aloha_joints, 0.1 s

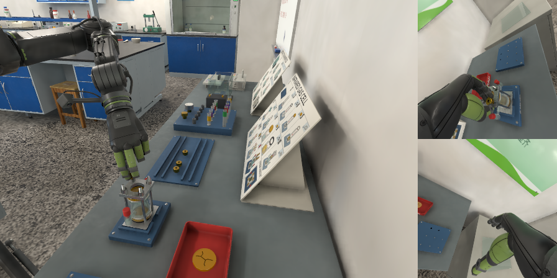R joints 117 37 -76 94 82 -98 56, 502 -148 423, 0 0 -100, 100 0 0, 96, tips 15 -12 123, 21 106 124, 4 106 125, -13 107 122, -28 104 102. L joints 121 78 -132 124 77 -36 7, 432 272 135, 13 3 -99, -75 66 -8, 10, tips 15 -33 124, 24 -58 125, 6 -59 125, -10 -43 56, -22 -42 51. Torso joints 450. Base. Camera 787 -55 467, -38 79 -48, 90 44 1
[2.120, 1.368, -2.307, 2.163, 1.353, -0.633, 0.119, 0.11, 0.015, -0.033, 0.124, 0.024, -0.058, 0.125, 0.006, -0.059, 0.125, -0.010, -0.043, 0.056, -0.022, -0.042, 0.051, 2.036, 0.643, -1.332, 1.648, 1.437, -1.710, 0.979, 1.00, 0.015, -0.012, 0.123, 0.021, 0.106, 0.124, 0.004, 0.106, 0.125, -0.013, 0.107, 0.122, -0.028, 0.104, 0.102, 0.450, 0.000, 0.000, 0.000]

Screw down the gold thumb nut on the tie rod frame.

[2.002, 1.371, -2.168, 2.042, 1.775, -0.664, -0.465, 0.00, 0.015, -0.048, 0.119, 0.022, -0.050, 0.122, 0.006, -0.051, 0.121, -0.011, -0.043, 0.055, -0.022, -0.042, 0.051, 2.041, 0.639, -1.331, 1.639, 1.439, -1.714, 0.975, 1.00, 0.015, -0.012, 0.123, 0.021, 0.106, 0.124, 0.004, 0.106, 0.125, -0.013, 0.107, 0.122, -0.028, 0.104, 0.102, 0.447, 0.000, 0.000, 0.000]
